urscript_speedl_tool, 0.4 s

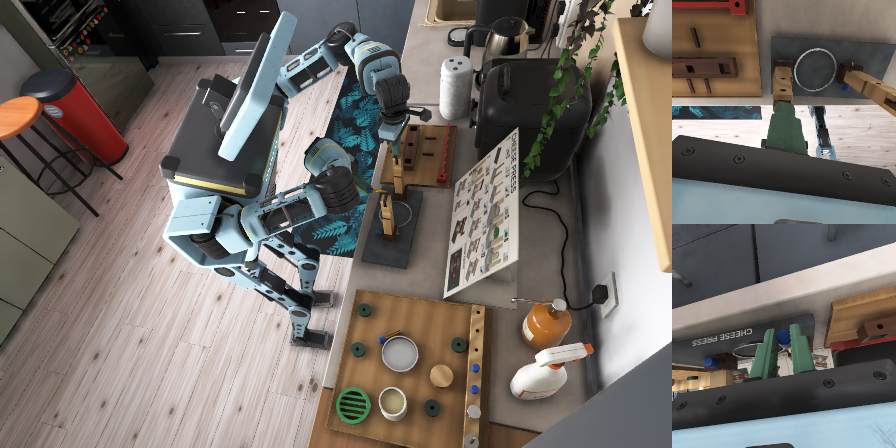R -83 1080 894, 62 76 -19, 29 0 96, 16. L 25 892 873, 0 100 0, -45 0 -89, 0. Base. Camera 2028, -14 81 57, 99 17 0

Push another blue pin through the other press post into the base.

speedl(in_tool([0.004, 0.035, 0.023, 0.00, -0.03, -0.01]), a=5) # right
rq_move(255) # right
speedl(in_tool([0.000, 0.000, 0.000, 0.00, 0.00, 0.00]), a=5) # left
rq_move(254) # left
set_base([0.000, 0.000, 0.000])
